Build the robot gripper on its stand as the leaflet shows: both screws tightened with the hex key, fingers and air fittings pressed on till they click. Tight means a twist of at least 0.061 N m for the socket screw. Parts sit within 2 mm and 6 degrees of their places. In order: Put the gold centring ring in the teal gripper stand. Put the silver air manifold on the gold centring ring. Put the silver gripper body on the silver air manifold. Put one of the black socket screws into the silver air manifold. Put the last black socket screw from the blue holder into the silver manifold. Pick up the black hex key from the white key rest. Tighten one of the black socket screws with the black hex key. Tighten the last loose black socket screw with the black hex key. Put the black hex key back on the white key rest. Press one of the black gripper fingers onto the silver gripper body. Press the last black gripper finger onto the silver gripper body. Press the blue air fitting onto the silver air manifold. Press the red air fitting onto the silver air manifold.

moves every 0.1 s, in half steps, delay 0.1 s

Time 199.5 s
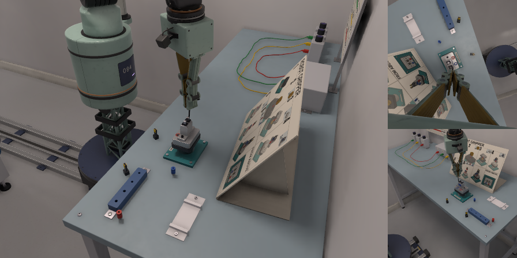C538 R500611434505600503444500583003e454440500

R499502502500530500500
R499502502500538500500
R500502500502536501500
R502502501502522501500
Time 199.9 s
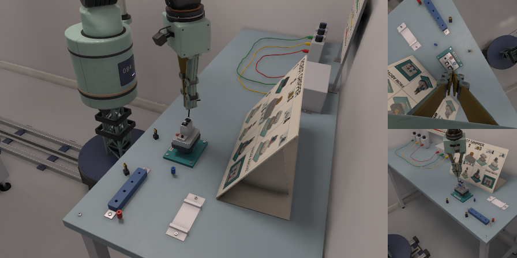C538 R500611434506600502463501593003e453440500

hold
hold
R500502500
R500500500
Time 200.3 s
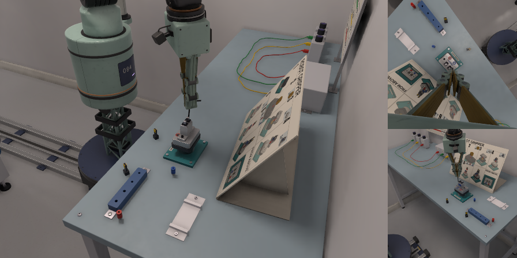C538 R500611434506600502469500595003e453440501

R500490500
R502478501500496500500
R507476500503476495500
R513484501505454491500
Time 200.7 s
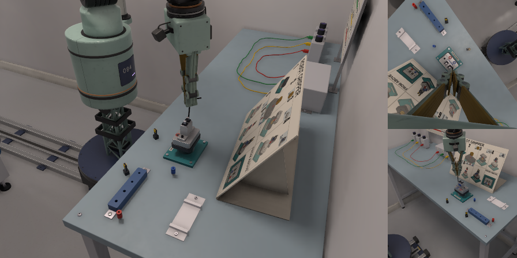C538 R500608434506600502466500594003e453439502

R513492498505458491500
R509496501504478493500
R503498499500492496500
hold
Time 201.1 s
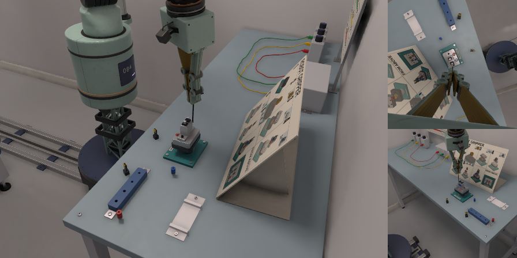C538 R502606434510599507445500583003e452439500

hold
R500500500
hold
hold
R494504501500476500500
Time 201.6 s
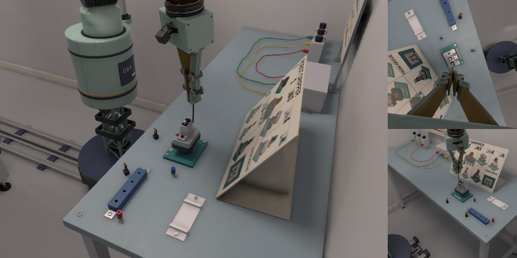C538 R502606434511599507444500583003e451439500

R489510503499456502500
R490510501499462502500
R494506501501478503500
R497502501
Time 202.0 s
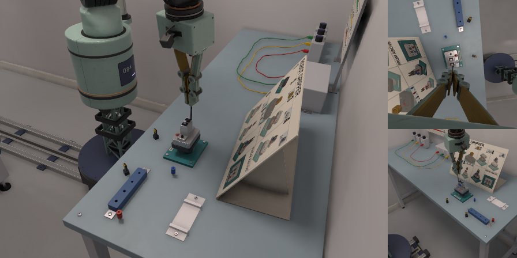C538 R501608434508599508426500568003e452440499

hold
hold
hold
R500502500
R500504500
